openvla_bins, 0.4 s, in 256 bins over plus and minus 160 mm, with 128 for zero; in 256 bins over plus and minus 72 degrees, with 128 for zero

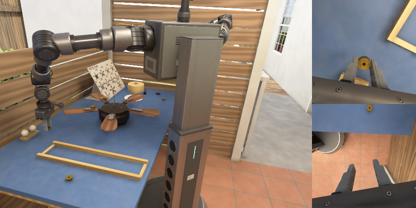R 251 -283 1661, -6 92 39, -3 -39 92, 40. L -599 130 1166, -6 92 38, -4 38 -92, 27. Base. Camera 1436, 6 -92 -39

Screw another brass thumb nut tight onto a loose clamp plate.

128 128 128 128 128 128 93 155 59 164 130 99 116 35 128 128 128
